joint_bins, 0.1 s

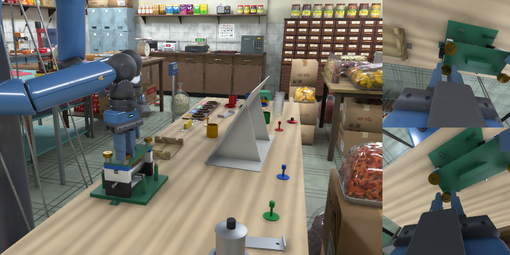R joints -28 -18 122 0 -104 -120, 292 -103 956, 0 0 -100, 52 85 0, 23. L joints -39 -16 120 0 -105 24, 279 55 956, 0 0 -100, -26 -97 0, 23. Torso joints 830. Base. Camera 491 -929 1273, -3 96 -28, 100 3 1

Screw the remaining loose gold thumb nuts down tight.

128 128 128 128 128 168 0 128 128 128 128 128 88 0 128 128 128 128
